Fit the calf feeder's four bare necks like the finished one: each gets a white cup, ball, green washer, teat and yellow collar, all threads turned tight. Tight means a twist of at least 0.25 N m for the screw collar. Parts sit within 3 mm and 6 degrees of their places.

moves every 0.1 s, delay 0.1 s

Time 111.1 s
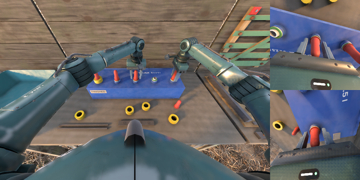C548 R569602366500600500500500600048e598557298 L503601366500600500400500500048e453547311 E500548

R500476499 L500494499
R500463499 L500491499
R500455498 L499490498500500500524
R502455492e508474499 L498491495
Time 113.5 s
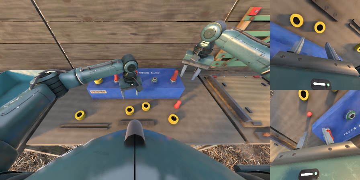C548 R574582344499600500412499547048e616543284 L495608332500600500405500469072e424558307 E500548

R502507491500483500500 L497516488
R502508492500482500500 L498518490
R502510492500482500500 L498518492
R503515490500483500500 L499519494
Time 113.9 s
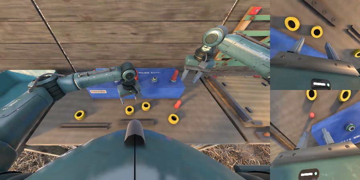C548 R575585340499600500403499523048e619544281 L494614327500600500406500466072e422562305 E500548

R503521487500484500500 L499519495
R503534486500490500500 L499518497
R503544488 L499516499
R502549493 L500513500
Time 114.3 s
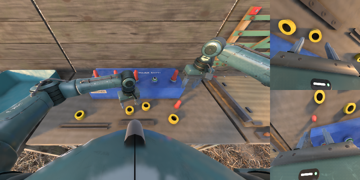C548 R576595335499600500400499501048e622547276 L493622324500600500406500466072e421566303 E500548

R500547498 L500511499
R500538500 L500508499
R500526500 L500505500
R500512500
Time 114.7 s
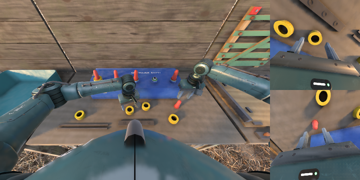C548 R576614333500600500400500500048e622554274 L493627324500600500406500466072e421568302 E500548

hold
R500500501
hold
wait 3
R499508501
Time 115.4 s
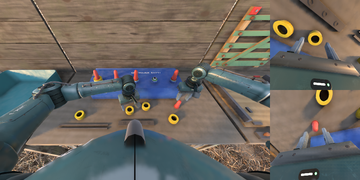C548 R576617333500600500400500500048e622555274 L493628324500600500406500466072e421568302 E500548

R499517502
R499528501
R500535500
R500534500
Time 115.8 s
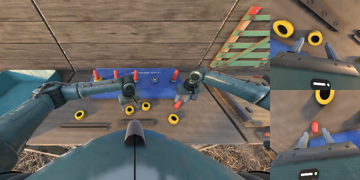C548 R576624333500600500400500500048e621558274 L493628324500600500406500466072e421568302 E500548

R500528500
R500520500
R500514500
hold
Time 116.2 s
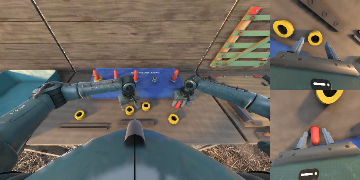C548 R576637333500600500400500500048e619562275 L493628324500600500406500466072e421568302 E500548

R500502500
hold
R500500500500500500477
hold
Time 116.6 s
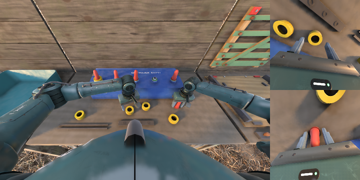C548 R576639333500600500400500500048e619563275 L493628324500600500406500466072e421568302 E500548

hold
hold
hold
hold
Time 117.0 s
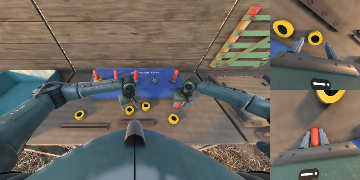C548 R576639333500600500400500500028e618563275 L493628324500600500406500466072e421568302 E500548

hold
hold
R500489500
R500477500
R500464501
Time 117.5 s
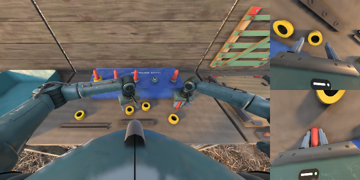C548 R576637333500600500400500500026e619563275 L493628324500600500406500466072e421568302 E500548

R498456501e505481502
R495452504
R491452508
R484456514
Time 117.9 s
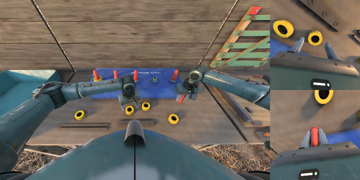C548 R575619334500600501400500501026e621556275 L493628324500600500406500466072e421568302 E500548

R478460520
R473468526
R469476529
R466483532
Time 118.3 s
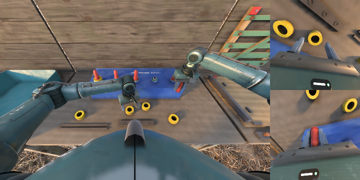C548 R566602343499600500400499501026e614552285 L493628324500600500406500466072e421568302 E500548

R464487533
R463491534
R464492534
R465493533
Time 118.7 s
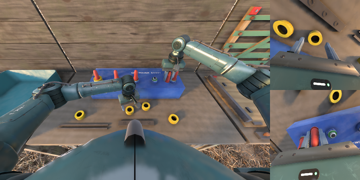C548 R553596355499600500400499501026e598550299 L493628324500600500406500466072e421568302 E500548

R467494531
R476501523
R487508513
R495507506
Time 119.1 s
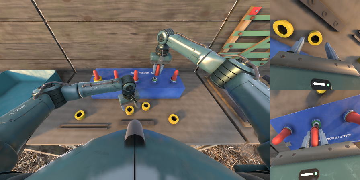C548 R538594369499600499400499501026e579547308 L493628324500600500406500466072e422568302 E500548

hold
hold
hold
hold
hold
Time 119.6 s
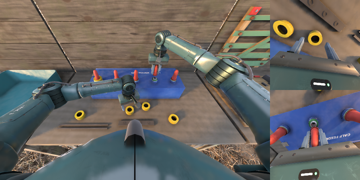C548 R536596371499600500400499501026e577548308 L493628324500600500406500466072e421568302 E500548

hold
R500501499e502497500
R501502497
R501502495
R500503495
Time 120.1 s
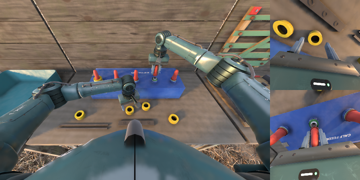C548 R537596370499600500400499501026e578547308 L493628324500600500406500466072e421568302 E500548

R500503495
R500503495
R500503495
R500503495
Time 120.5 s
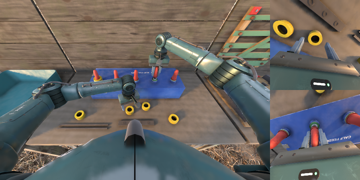C548 R537597368499600500400499501026e580548307 L493628324500600500406500466072e421568302 E500548

R501504496
R501504497
R500504497
R500504498
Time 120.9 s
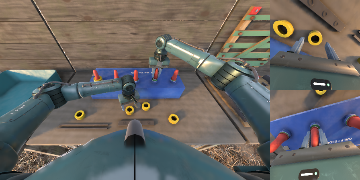C548 R537599366499600500400499501026e582549307 L493628324500600500406500466072e421568302 E500548

R500504500
hold
R500502500
R500503500
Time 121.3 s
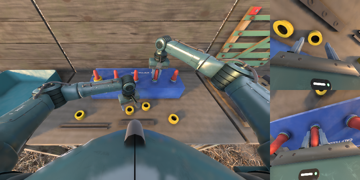C548 R537600366499600500400499501026e582550306 L493628324500600500406500466072e421568302 E500548

R500504500
R499505500
R499507500
R500509500
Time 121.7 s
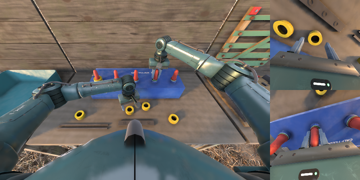C548 R537600366499600500400499501027e582550307 L493628324500600500406500466072e421568302 E500548

R500510500
hold
R500501501
hold
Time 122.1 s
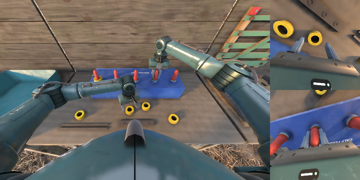C548 R537601367499600501400499501029e582550307 L493628324500600501406500466072e421569303 E500548

hold
hold
hold
hold
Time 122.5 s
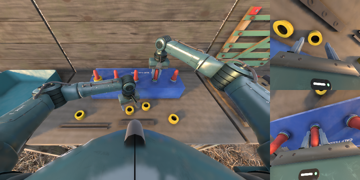C548 R537600366499600500400499501027e582550307 L493627324500600500406500466072e421568302 E500548

R500502499
R500503499
R500505499
R500507499
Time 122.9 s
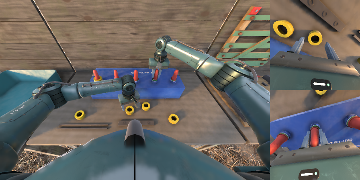C548 R537600366499600500400499501026e582550306 L493627324500600500406500466072e421568302 E500548

R500508499
R500510500
R500511500499500499500
R500509499
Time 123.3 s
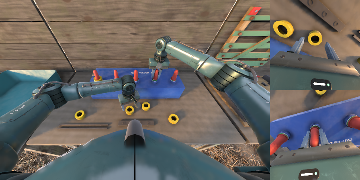C548 R537601367499600501400499501028e582551307 L493628324500600500406500466072e421568302 E500548

R500496501500500500500
hold
hold
hold
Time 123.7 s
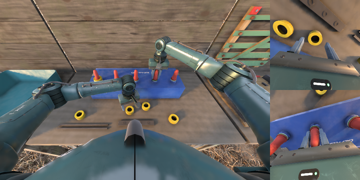C548 R537601366499600500400499501029e582551306 L493628324500600500406500466072e421568302 E500548

hold
hold
R500499499
R500498499500500500518
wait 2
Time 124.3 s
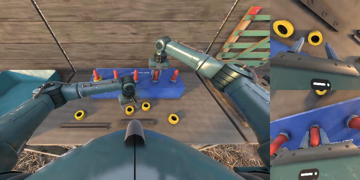C548 R537601366499600500400499501037e582551306 L493627324500600500406500466072e421568302 E500548

hold
hold
hold
R503496494500499500524
R506492486500497499500
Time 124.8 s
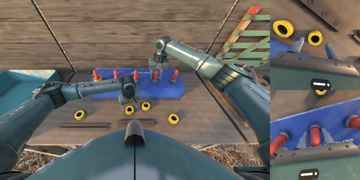C548 R537601366499600500400499501048e582550306 L493628324500600500406500466072e421568302 E500548

R513497473500495500500
R519505460500493500500
R523509453499492500500
R522509452499491500500
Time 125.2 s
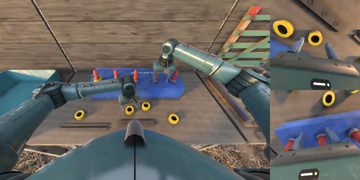C548 R543600352500600501400500492072e593552301 L493628324500600500406500466072e421568302 E500548

R522510451499491500500e539503471
R522510451500491500500
R523511451499491500500
R523512452499491500500
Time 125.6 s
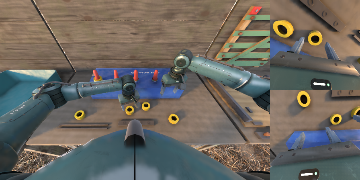C548 R552604332500600501402500479072e610554289 L493627324500600500406500466072e421568302 E500548

R521519456499491499500
R518528460499491499500
R513537470
R509543481
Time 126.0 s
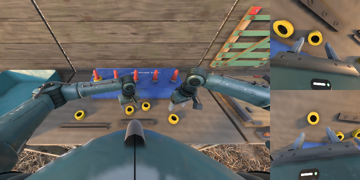C548 R561613313501600500406501466072e622555274 L493627324500600500406500466072e421568302 E500548

R504537491500500501500
R501526497
R500513500
R500505500
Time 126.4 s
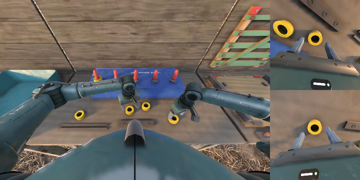C548 R562627310500600500406500466072e624560269 L493627324500600500406500466072e421568302 E500548

hold
hold
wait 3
R501505499 L500504500500495500500
R501511499e499500501 L500508500500490500500
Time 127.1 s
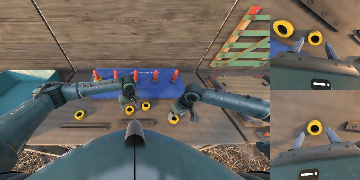C548 R562628310500600500406500466072e623560269 L493628324500600500406500465072e421568302 E500548

R501515499 L500513500500488500500
R500515500 L500516500500489500500
R500514500 L500516499
R500510500 L500513500
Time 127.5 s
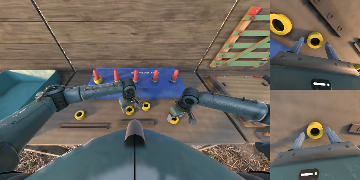C548 R562634309500600500406500466072e623561269 L493634324499600500413499450072e422572301 E500548

R500505500 L500507500
hold
hold
R500500500500500500478 L500500500500499500477
